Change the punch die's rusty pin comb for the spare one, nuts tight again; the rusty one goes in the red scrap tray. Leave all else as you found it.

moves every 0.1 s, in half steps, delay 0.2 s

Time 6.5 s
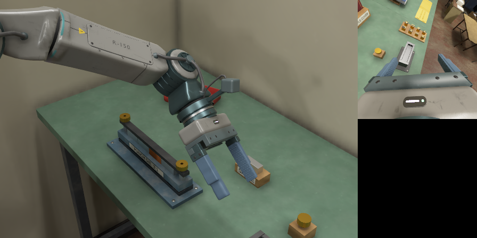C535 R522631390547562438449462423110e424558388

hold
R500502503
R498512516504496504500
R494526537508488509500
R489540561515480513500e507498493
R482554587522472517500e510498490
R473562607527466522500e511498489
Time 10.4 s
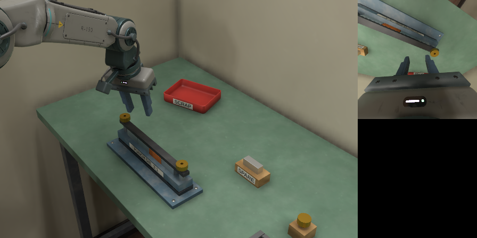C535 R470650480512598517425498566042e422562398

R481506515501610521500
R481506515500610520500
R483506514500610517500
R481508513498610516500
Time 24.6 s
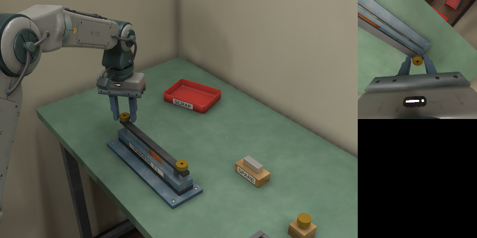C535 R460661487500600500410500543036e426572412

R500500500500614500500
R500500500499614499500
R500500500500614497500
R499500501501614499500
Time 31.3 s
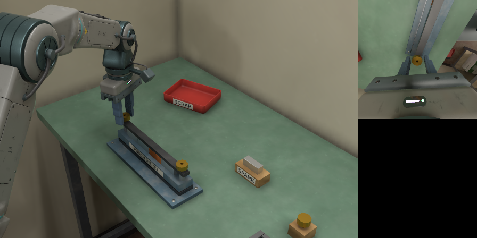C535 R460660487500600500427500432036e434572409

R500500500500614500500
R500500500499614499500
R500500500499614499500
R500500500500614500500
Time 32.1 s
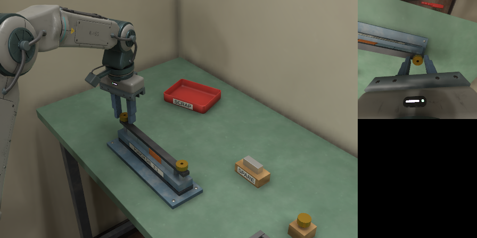C535 R460660487500600500440500580036e423573413

R501500499500614500500
R500500500500614500500
R501500501499614499500
R500498500500614500500
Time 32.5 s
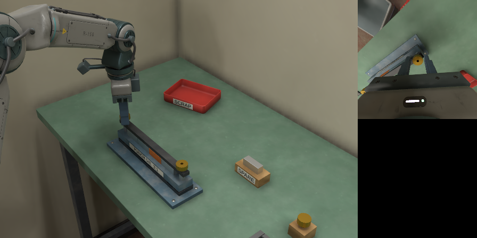C535 R460660487500600500519500598036e418574415

R500500500501614499500
R500500500500614497500e467514515
R500498500499614499500
R500500500500614500500
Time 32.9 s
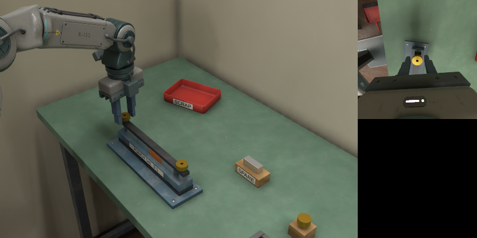C535 R460660487500600500585500552036e412576418

R500498500501612499500
R500500500500578500500
R500500500500534500500
hold
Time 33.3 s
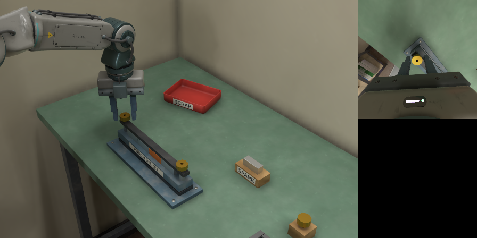C535 R460660487500600500599500489036e407579421

hold
R500500500500498500486
hold
R500500500
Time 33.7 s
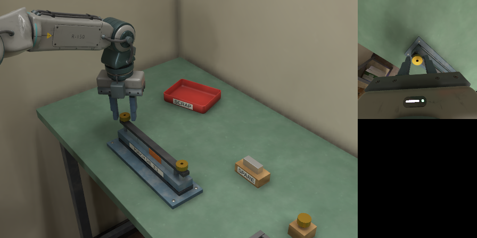C535 R460660487500600500599500488026e407579421

hold
R500500500500496500494
R500500500500462500500
R500500500500418500500
R500500500500392500500
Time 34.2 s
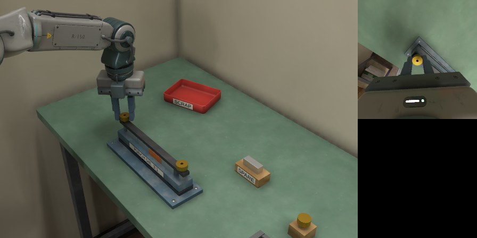C535 R460660487500600500600500507026e408578421

R500500500499386501500
R500502500499386501500
R500502500500386503500e523492489
R500502500500386503500
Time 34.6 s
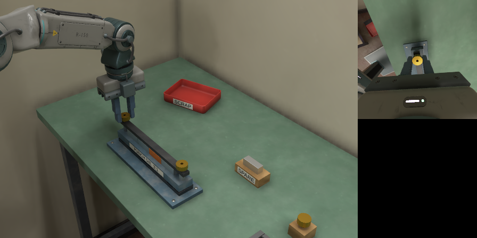C535 R460660487500600500562500578026e413575417

R500502500499386501500
R500502500499386501500
R500502500499386501500
R500502500499384501500
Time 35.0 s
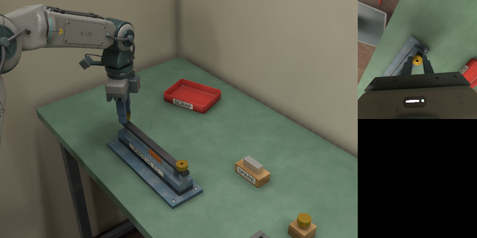C535 R460660487500600500494500600026e418574415

R500502500499384501500
R500502500499386501500
R500502500499386501500
R499502499499386501500
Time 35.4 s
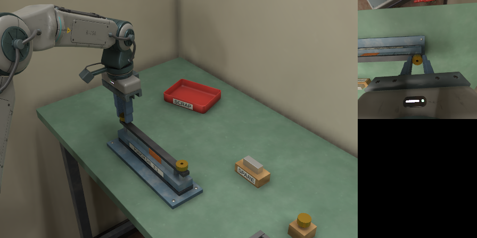C535 R460660487501600500416500554026e424572412

R499502499500386503500
R499502499500386503500
R499502499499384501500
R499502499499384501500e520502495
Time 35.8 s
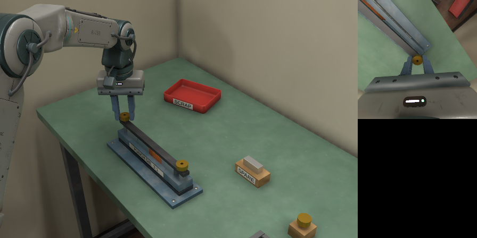C535 R460660487501600501401501484026e430572410

R499502499499386501500
R499502499499386501500
R499502499497386503500
R499504499497386503500
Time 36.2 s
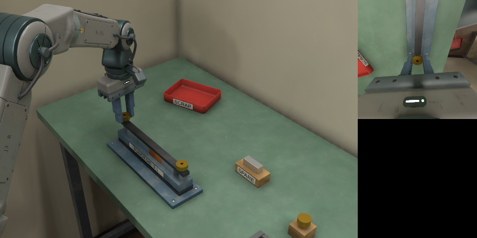C535 R460660487501600501455501411026e434572408

R499504499499384501500
R499504499499384501500
R499504499499388501500
R499502499499424501500
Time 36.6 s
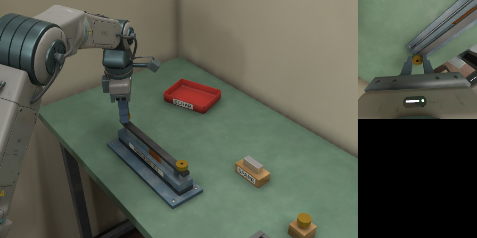C535 R460660487501600501526500403026e440572406

R499504499499468501500
hold
hold
R500500500500500500500
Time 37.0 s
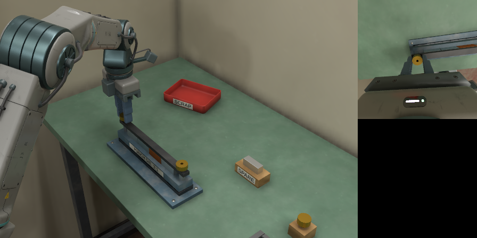C535 R460660487501600501557500418026e442573405

hold
hold
hold
R500500500500500500510
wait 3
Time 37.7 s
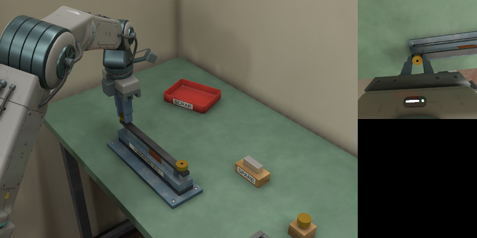C535 R460660487501600501558500418036e442573405

R500500500500502500500
R500500500499528501500
R499502499499570501500
R499502499500596500500
R500500500500604497500
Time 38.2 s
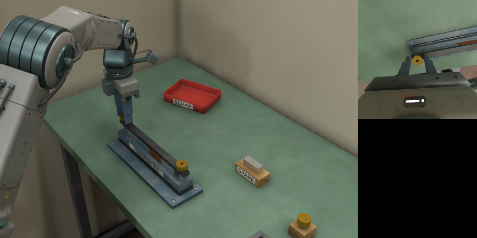C535 R460660487500600500528500404036e441573406

R501500499499606499500
R500500500500608500500
R501498499500606500500
R500498500499606499500
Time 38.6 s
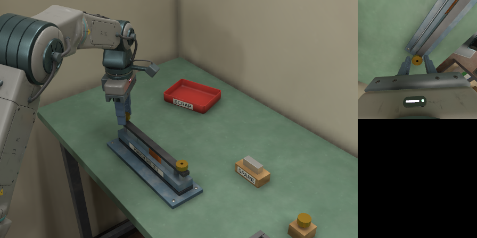C535 R460660487500600500453500412036e436572408

R500500500499606499500
R500500500501606499500
R501500499501606499500
R500500500499606499500
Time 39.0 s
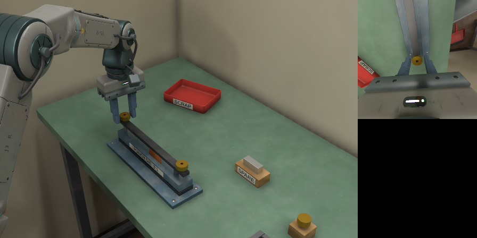C535 R460660487500600500405500469036e431572409

R499500501499606499500
R500500500500606500500
R501500499500606500500
R500500500500606500500
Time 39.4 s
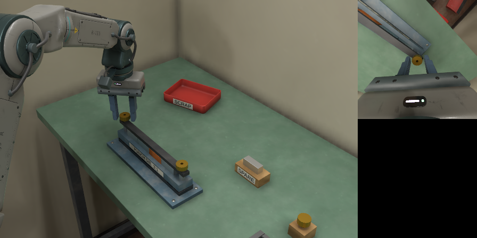C535 R460660487500600500407500536036e427572411

R499500501500606497500
R500498500500606497500e470506512
R500500500500606500500
R500500500500606500500
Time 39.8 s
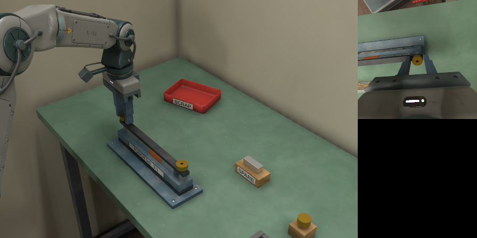C535 R460660487500600500458500591036e422573413

R503500500500606500500
R501500501501606499500
R500500500501580499500
R499500499500538500500
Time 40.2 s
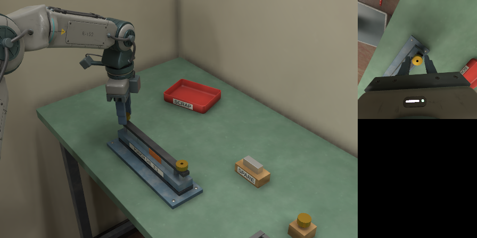C535 R460660487500600500534500594036e417574416

hold
hold
R500500500500498500485
hold
